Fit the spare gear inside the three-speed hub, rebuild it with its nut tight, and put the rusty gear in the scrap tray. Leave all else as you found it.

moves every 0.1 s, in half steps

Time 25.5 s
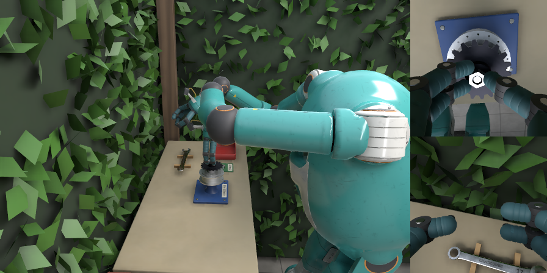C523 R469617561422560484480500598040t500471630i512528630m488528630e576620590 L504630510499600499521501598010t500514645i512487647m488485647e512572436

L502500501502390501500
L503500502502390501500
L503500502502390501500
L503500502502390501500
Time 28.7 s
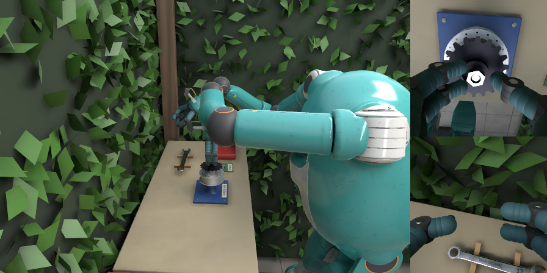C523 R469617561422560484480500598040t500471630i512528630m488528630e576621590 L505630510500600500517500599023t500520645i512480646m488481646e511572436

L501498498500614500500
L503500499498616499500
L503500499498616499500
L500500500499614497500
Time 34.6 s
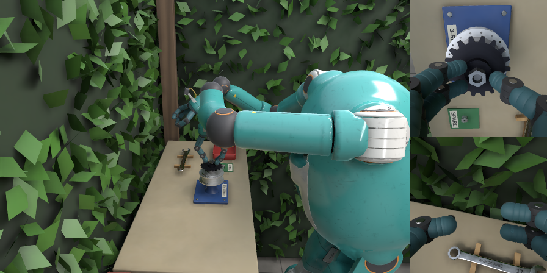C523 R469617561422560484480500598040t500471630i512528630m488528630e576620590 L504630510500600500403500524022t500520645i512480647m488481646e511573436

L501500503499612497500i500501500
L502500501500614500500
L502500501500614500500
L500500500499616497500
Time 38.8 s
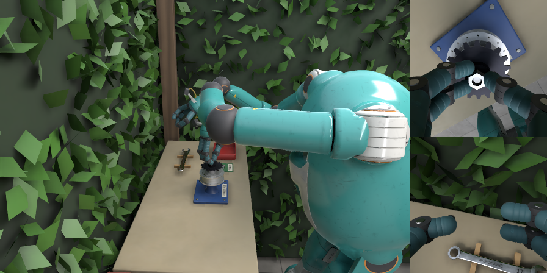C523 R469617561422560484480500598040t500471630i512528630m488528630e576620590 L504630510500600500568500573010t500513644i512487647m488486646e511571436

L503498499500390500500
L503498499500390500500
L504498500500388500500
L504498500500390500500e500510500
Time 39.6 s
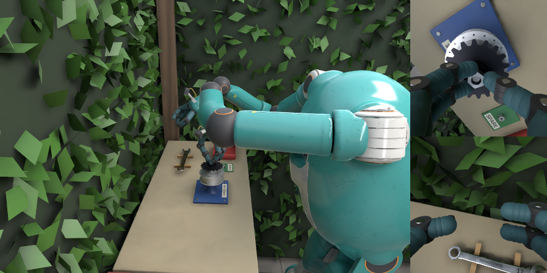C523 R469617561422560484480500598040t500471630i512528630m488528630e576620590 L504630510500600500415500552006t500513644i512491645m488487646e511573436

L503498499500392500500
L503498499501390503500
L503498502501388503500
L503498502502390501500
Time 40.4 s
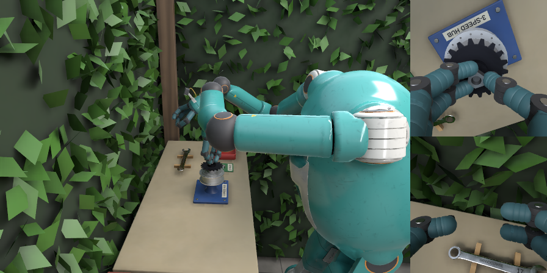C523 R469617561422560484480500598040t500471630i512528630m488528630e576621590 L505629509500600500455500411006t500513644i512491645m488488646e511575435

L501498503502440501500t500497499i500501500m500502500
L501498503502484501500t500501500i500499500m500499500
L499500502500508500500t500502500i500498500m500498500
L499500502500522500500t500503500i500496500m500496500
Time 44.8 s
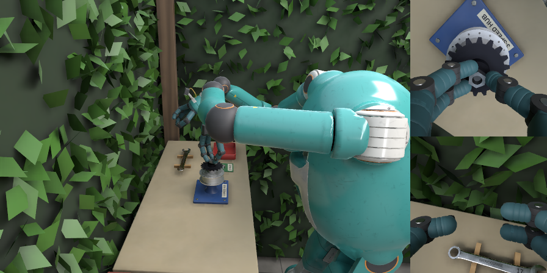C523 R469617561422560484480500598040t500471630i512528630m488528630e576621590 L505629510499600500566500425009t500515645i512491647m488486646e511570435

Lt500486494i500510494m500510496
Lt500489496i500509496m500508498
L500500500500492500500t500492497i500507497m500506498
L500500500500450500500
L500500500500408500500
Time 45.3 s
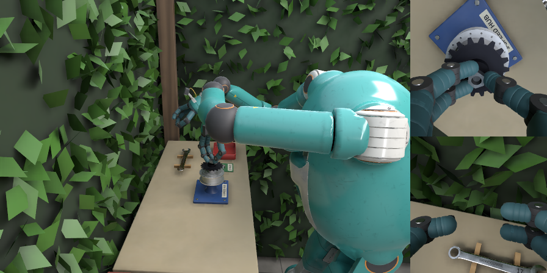C523 R469617561422560484480500598040t500471630i512528630m488528630e576621590 L505629510500600500577500436007t500513645i512492646m488487646e511570435

L499500502502390501500
L499500502502386501500t500491497
L500498500500384500500t500490496i500508496m500507497
L500500500500384500500t500491497i500507497m500506498e502508504
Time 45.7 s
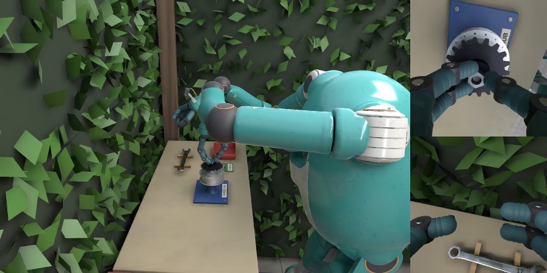C523 R469617561422560484480500598040t500471630i512528630m488528630e576621590 L505629510500600500599500516007t500513645i512491646m488487646e511570436

L499500502499384502500
L500498500501386503500t500490496i500508497m500507498
L500500500501386503500t500489495i500509496m500508497
L500500500500384500500t500490496m500507497
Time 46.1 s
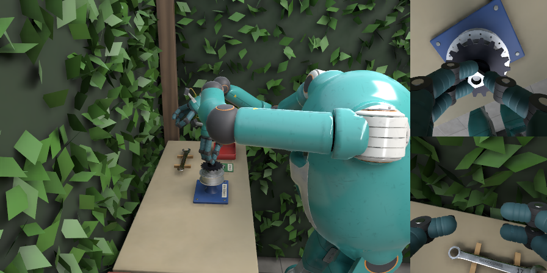C523 R469617561422560484480500598040t500471630i512528630m488528630e576620590 L505629510500600500560500580006t500513645i512491647m488487646e512571436

L500498500500384500500t500489495m500508497
L500498500502384501500i500510496
L500500500501384503500
L501500498500386500500
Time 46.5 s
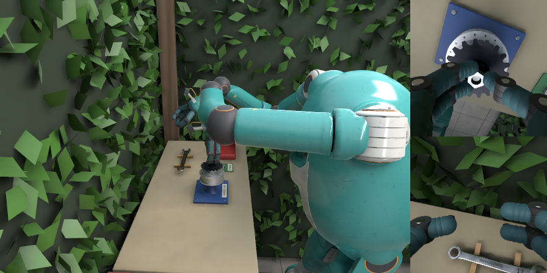C523 R469617561422560484480500598040t500471630i512528630m488528630e576620590 L504629510500600500466500594006t500513645i512491646m488488646e512571436

L501498498500384500500e498510499
L503498499502384501500
L502500501501386503500
L502498501502384501500
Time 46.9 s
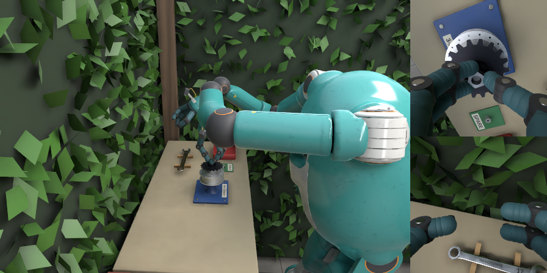C523 R469617561422560484480500598040t500471630i512528630m488528630e576621590 L504629510500600500406500535006t500513645i512492646m488488646e511573436

L502498501502384501500
L502500501500384500500
L503498502500384500500
L503498502502384501500
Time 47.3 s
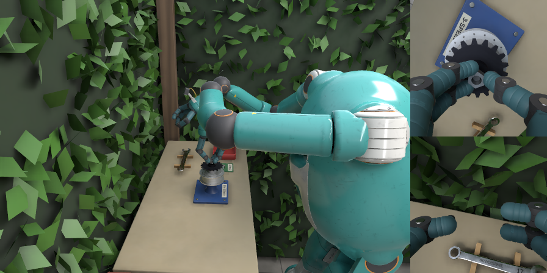C523 R469617561422560484480500598040t500471630i512528630m488528630e576621590 L504629509501600500409500460006t500513645i512492646m488488646e511574435

L502500501501386503500
L502498501501394503500e502510501
L502494501500432500500
L499492502500474500500
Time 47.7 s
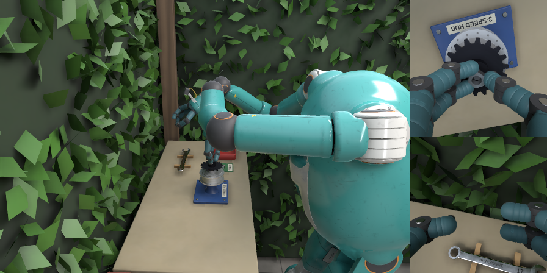C523 R469617561422560484480500598040t500471630i512528630m488528630e576620590 L505629509500600500465500406006t500513645i512492646m488488646e511575435

L499494502500496500500t500490496i500507497m500507497
Lt500492497i500505498m500505498
hold
Li500506498
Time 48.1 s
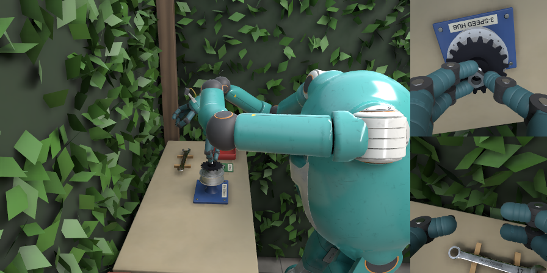C523 R469617561422560484480500598040t500471630i512528630m488528630e576621590 L505628510500600500469500405006t500513645i512491647m488487646e511575435

L500496500
L500484500
R501500498 L499470497
R508500491503498495500 L492462486502502501500
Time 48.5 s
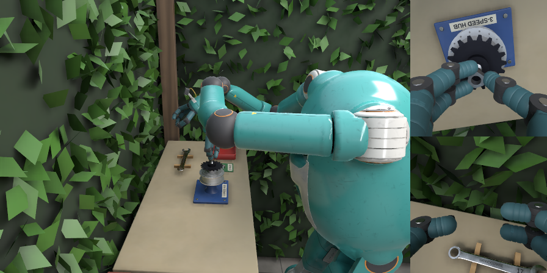C523 R469617561422560484480500598040t500471630i512528630m488528630e576621590 L505624509500600500469500405007t500513645i512491647m488487646e511573435

R516500477509494489500 L483462471504504505500
R529500452519488481500 L470484449510510515500
R543502433525482471500e450462505 L458510430514518523500
R551500423527478463500e434456497 L450524416515522525500
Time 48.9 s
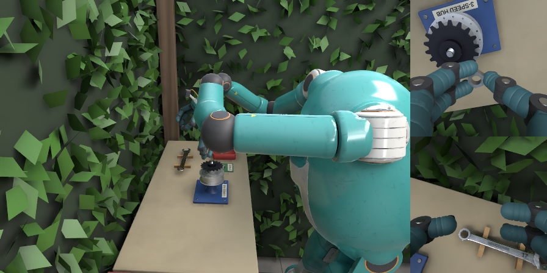C523 R476617551433573486471491595040t500471630i512528630m488528630e570615591 L498621499489599508462503408007t500513645i512491647m488487646e508572421

R554500418528474461500e424450491 L447526410517522526500
R555500417526472462500e421432492 L447528410516522528500
R557502418524470461500e421416492 L446530409513520529500
R557500418522470460500e420410482 L446528409512520531500
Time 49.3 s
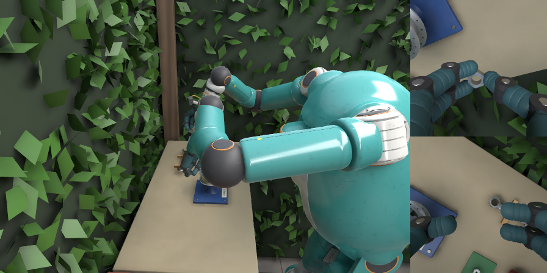C523 R488618533459591491449485585040t500471630i512528630m488528630e553601590 L485627480471593522447503415007t500513645i512491647m488487646e509577392

R556502419520470459500e421418468 L446528409512520531500
R552502422515470460500e429428459 L444528410512518531500
R547504426511470462500e436436454 L446530409511518532500
R537512443507476469500e454456460 L444528410510518534500
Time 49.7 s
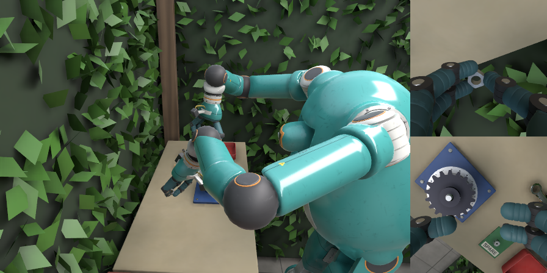C523 R500618516488599498428493569040t500471630i512528630m488528630e537584582 L472632460453581535435495424007t500513645i512491647m488487646e520581367

R528522458506482475500e469476470 L444530410510516534500
R517528475e486484485 L445528413507514535500
R506528490500498496500e499486502 L452524422506514532500
R501518498498500499500e501492505 L464518440506510525500
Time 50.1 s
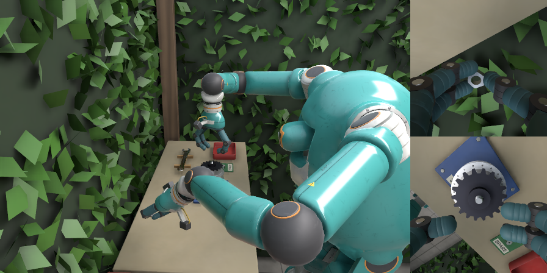C523 R505624510500600500422500563040t500471630i512528630m488528630e533580578 L460638441439565545429482432007t500513645i512491647m488487646e533584352

L477512465504506516500
L489506484
L496500495
hold
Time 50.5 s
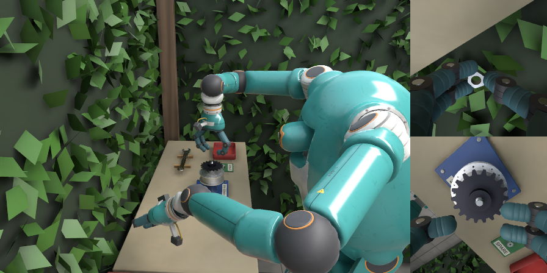C523 R505625510500600500422500563040t500471630i512528630m488528630e533579578 L456640436436560548429478433007t500513645i512491647m488487646e536585349

hold
hold
R498514499
R495528497
R495540497 Lm500507497
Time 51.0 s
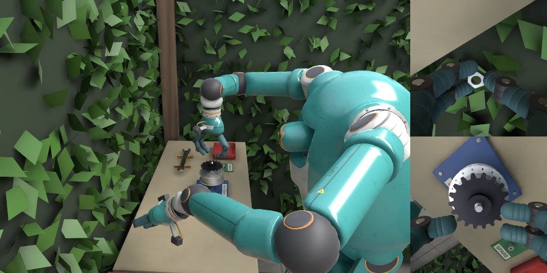C523 R504628510500600500422500563040t500471630i512528630m488528630e533581578 L457640436436560548429478433007t500513645i512491647m488487646e536585349

R499546497
R501536498
R500522500
hold
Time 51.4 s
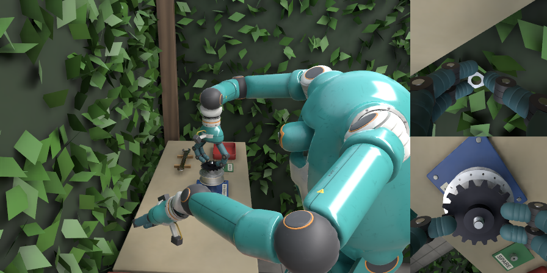C523 R504635509500600500422500563040t500471630i512528630m488528630e534585578 L457640436436560548429478433006t500513645i512491647m488488646e536585349

R500502500
Rt500505500i500496500m500496500
Ri500495500m500495500
Rt500505500
Rt500503500i500495500m500495500
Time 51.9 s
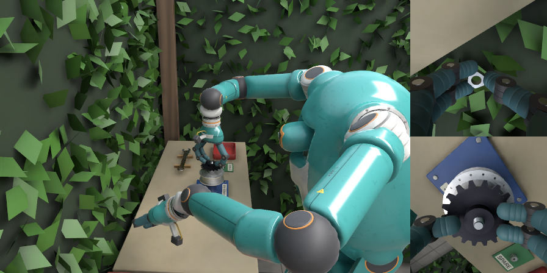C523 R504635509500600500422500563032t500475630i512524630m488524630e534585578 L457640436436560548429478433006t500513645i512491647m488488646e536585349

Ri500495500m500495500
Rt500502500
Rt500503500i500495501m500495501
Rt500503500i500495501m500495501
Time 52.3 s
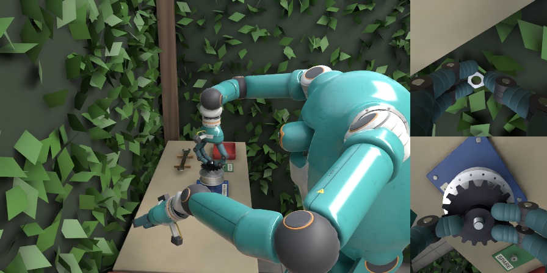C523 R504635509500600500422500563025t500478630i512519630m488519630e534585578 L457640436436560548429478433006t500513645i512491647m488488646e536585349

Rt500504500i500495500m500495500
Rt500499500i500495500m500500499
R500502500t500500499i500499499m500498499
Rt500502498i500498498m500497498
Rt500504498i500497498m500496499
hold
Rt500505498
Rm500495498
hold
Ri500496498
hold
R500498500
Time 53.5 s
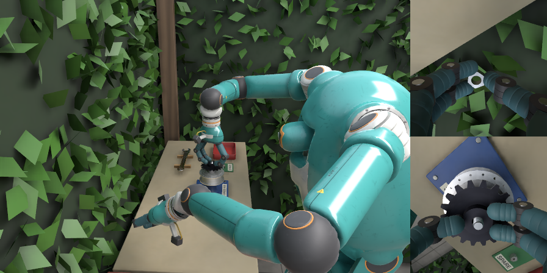C523 R504635509500600500422500563022t500478630i512516631m488518631e534585578 L457640436436560548429478433006t500513645i512491647m488488646e536585349

R500490500
R500480500
R500472500
R501466498
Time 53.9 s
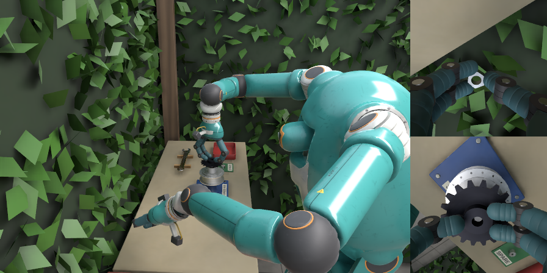C523 R504631509500600500422500563022t500478630i512516631m488518631e534583578 L456640436436560548429478433006t500513645i512491647m488488646e536585349

R501458491m500494497
R498456476e481462481
R496472449e468464460
R496488422t500506497i500495498e458484437
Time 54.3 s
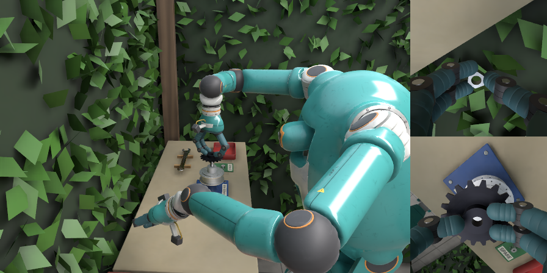C523 R503624504499600499422500563022t500478630i512516631m488518631e529577573 L456639436436560548429478433006t500513645i512491647m488488646e536585349

R496500411
R496502411
R495508413
R495520420
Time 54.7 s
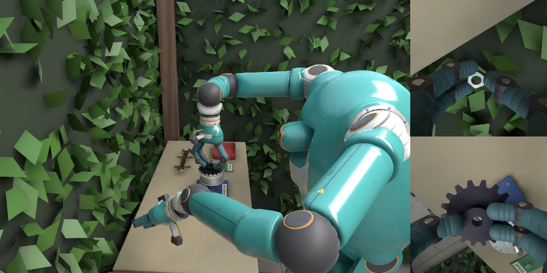C523 R502625482500600500422500563022t500478630i512516631m488518631e520577556 L456640436436560548429478433006t500513645i512491647m488488646e536585349

R497546440
R497570463
R499586483
R500588496
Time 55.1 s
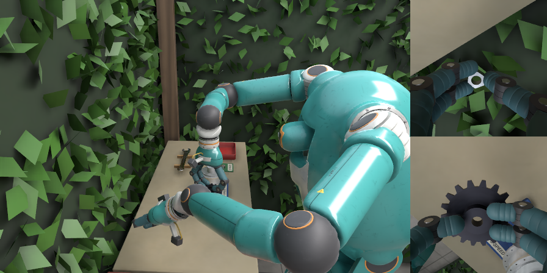C523 R501641475500600500422500563021t500478630i512516631m488517631e519585547 L456640436436560548429478433006t500513645i512491647m488488646e536585349

R501588498
R500584500
R500570500498500499500
R500554500
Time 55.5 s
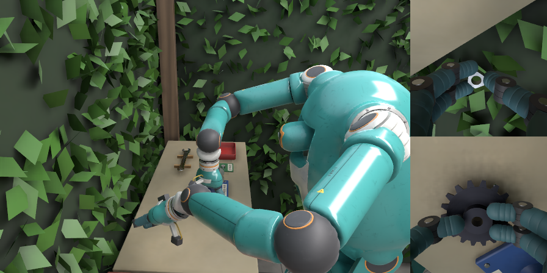C523 R501658474500600499422500563021t500478630i512516631m488517631e521594547 L456640436436560548429478433006t500513645i512491647m488488646e536585349

R500534500
R502520501t500505498i500497498m500495498
R500508500t500502499i500499499m500498499
Rt500499500i500501500m500501500
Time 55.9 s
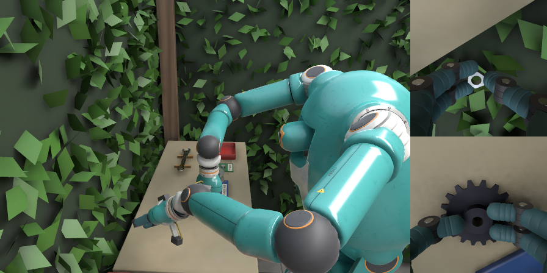C523 R501662475500600499422500563022t500478630i512516631m488518631e522597547 L456640436436560548429478433006t500513645i512491647m488488646e536585349

Rt500497500i500502500m500502500
Rt500496500i500504500m500504500
Rt500493500i500509500m500508500
Rt500494500i500511500m500509500
hold
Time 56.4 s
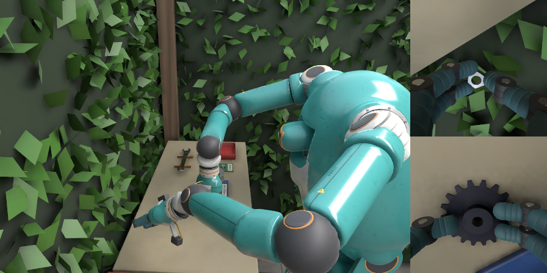C523 R502662475500600499422500563032t500473630i512521631m488523631e522597547 L457640436436560548429478433006t500513645i512491647m488488646e536585349

hold
hold
hold
Rt500501500
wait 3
R500486500
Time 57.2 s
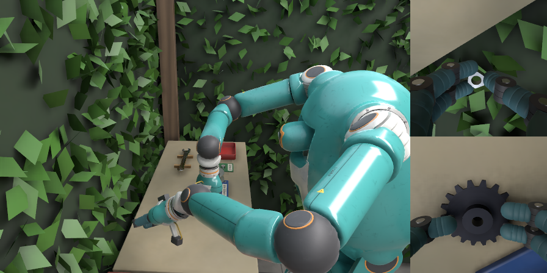C523 R502662475500600499422500563040t500471630i512528631m488528631e522597547 L457640436436560548429478433006t500513645i512491647m488488646e536585349

R500470500t500496500i500504500m500504500
R500446500t500493506i500512511m500512511
R500426500t500485514i500515514m500515514
R500412500t500476515i500520513m500520513
